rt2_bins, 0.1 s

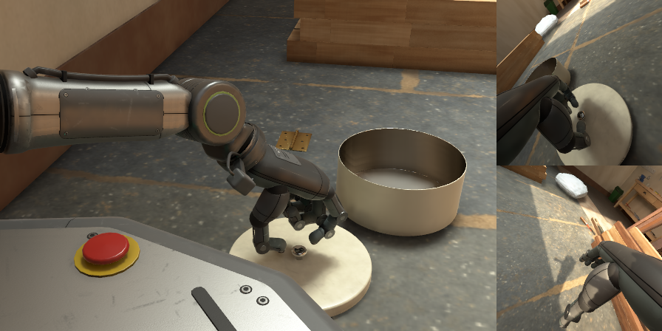R 687 -496 318, 0 0 -100, 100 0 0, 114, tips 18 -13 147, 25 124 148, 5 125 149, -15 125 145, -33 123 122. L 464 310 38, 0 0 -100, -98 21 0, 19, tips 20 -30 128, 20 -81 130, 8 -52 88, -12 -48 78, -25 -46 71. Camera 114 -165 520, 43 74 -51, 86 -52 -2

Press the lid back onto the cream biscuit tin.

0 128 128 128 128 128 128 0 128 128 128 128 128 128 128 128 128 128 128 128 128 128 128 129 129 124 128 128 128 215 128 128 128 128 129 128 128 128 128 128 128 128 128 128 128
